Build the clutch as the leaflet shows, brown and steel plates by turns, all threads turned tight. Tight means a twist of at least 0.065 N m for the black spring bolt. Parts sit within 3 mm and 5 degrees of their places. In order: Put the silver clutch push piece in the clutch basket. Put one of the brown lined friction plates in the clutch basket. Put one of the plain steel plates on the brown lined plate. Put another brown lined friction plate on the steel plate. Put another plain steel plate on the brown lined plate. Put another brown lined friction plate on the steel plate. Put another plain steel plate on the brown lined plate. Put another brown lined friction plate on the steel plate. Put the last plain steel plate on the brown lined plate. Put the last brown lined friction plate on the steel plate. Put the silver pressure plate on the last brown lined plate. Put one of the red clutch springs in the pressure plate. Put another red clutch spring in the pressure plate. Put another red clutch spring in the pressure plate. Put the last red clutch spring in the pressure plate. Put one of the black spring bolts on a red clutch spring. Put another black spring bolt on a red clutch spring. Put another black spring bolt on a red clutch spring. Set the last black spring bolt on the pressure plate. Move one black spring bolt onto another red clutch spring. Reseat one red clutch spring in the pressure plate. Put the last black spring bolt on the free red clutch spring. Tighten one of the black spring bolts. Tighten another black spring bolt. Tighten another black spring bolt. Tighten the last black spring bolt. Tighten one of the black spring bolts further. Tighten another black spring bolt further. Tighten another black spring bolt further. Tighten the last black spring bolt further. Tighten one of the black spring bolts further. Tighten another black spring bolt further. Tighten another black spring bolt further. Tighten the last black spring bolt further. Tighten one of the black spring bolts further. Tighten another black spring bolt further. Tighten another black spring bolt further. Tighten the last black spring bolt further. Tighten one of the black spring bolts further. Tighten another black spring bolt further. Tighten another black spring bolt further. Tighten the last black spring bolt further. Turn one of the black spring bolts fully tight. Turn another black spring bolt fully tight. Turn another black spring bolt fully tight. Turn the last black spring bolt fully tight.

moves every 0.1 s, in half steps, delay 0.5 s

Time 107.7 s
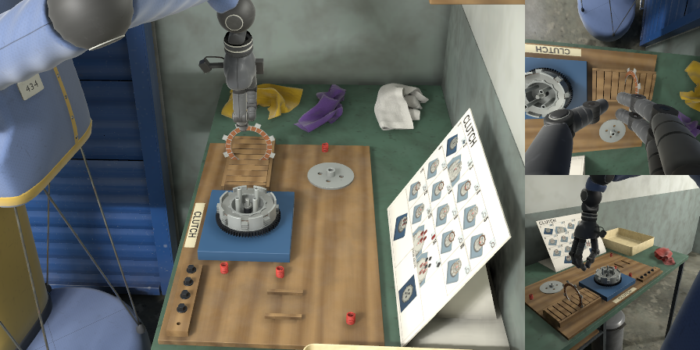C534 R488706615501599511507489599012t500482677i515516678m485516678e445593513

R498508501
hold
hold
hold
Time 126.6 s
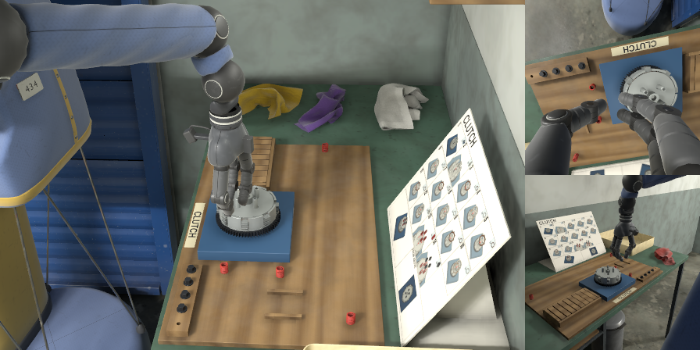C534 R481717542500600500522499598018t500479676i515519678m485519678e405596469

R496540501
R498526501e507534485
R500510503e507538485
R500504503e502534486
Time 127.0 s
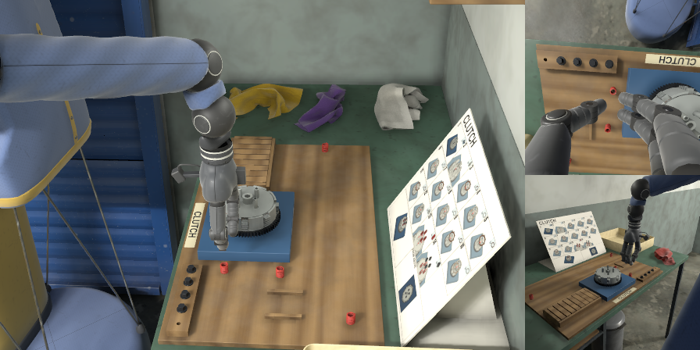C534 R478729531500600501507499600018t500479676i515519678m485520678e403603464

Re499518491
hold
hold
hold
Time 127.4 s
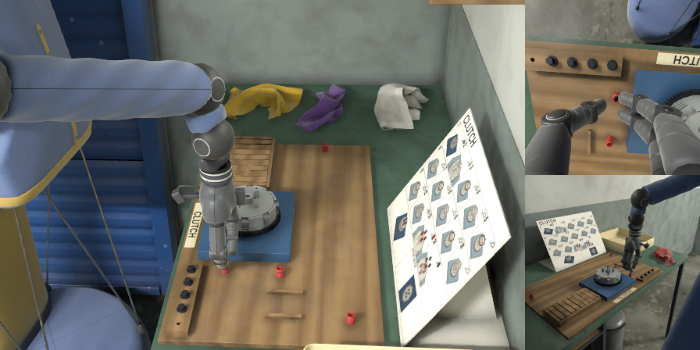C534 R478737531500600500507500600018t500479676i515519678m485520678e405610462

R496506505
R496514508
R496520508
R497518507
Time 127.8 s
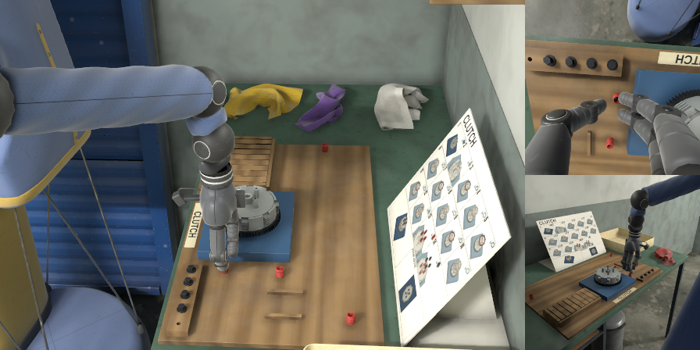C534 R478738531500600500507500600018t500479676i515519678m485520678e405611461

R496516505
R498512504t500504500i500497500m500497500
R500506503i500496500m500496500
Rt500504500
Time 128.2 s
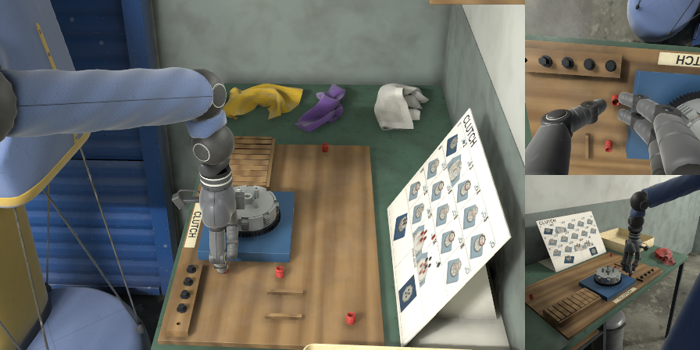C534 R477741532500600500507500600018t500479676i515519678m485520678e407613461

Rt500504500i500496500m500496500
R498498501t500500501i500501500m500501500
Rt500503499i500498500m500498500
Rt500507498i500495499m500495499
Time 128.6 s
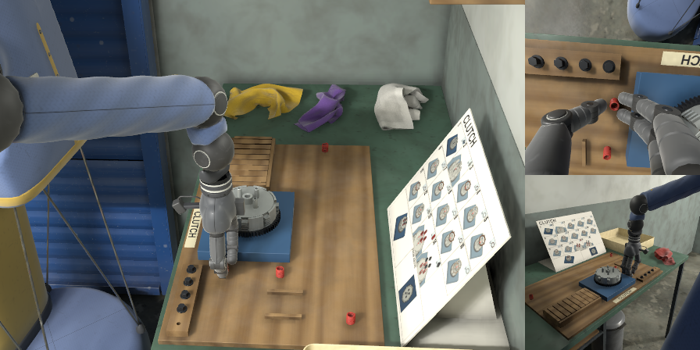C534 R477744532500600500507500600012t500482676i515516678m485517678e408615461

Rt500510496i500493498m500492498
hold
Rt500508497i500493498m500494498
R498494504
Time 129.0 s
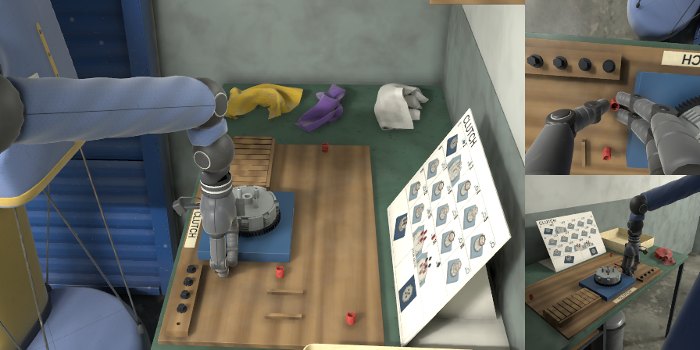C534 R477744532500600500507500600009t500484677i515515678m485516678e408615461

R498480504t500506498i500494498m500495498
R500460503
R501440509t500505498m500496499
R505428521i500495498e496462515
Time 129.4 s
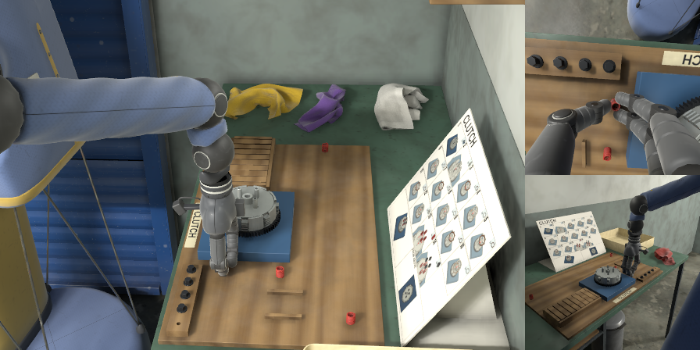C534 R477744532500600500507500600003t500487676i515513678m485513677e408615461

R516420547t500505498e516452533
R526418569e533450548
R535422588e547454560
R538432596e553458565
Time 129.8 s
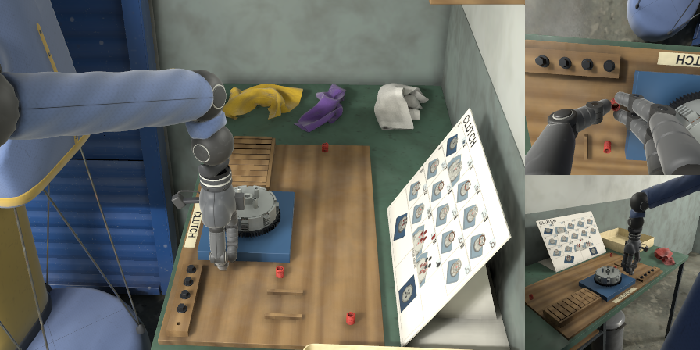C534 R477737533501600500507500600003t500487676i515513678m485513677e406612461

R538452600e562470569
R537474599e566482566
R533492589e561494560
R526502572
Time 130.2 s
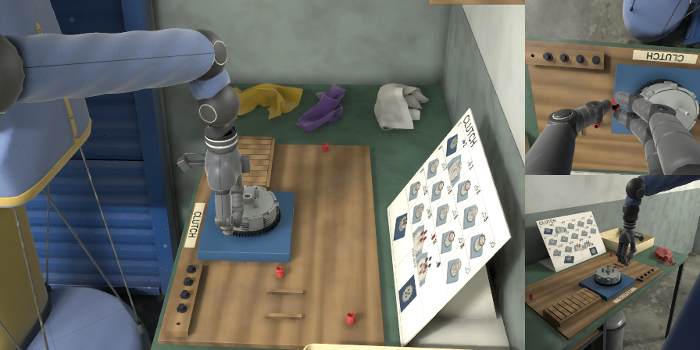C534 R483721545501600500507500600003t500487676i515513678m485513678e411601470

R518508551t500504498
R512514531
R505516514500502500500i500496498
R499514506t500505498i500495498
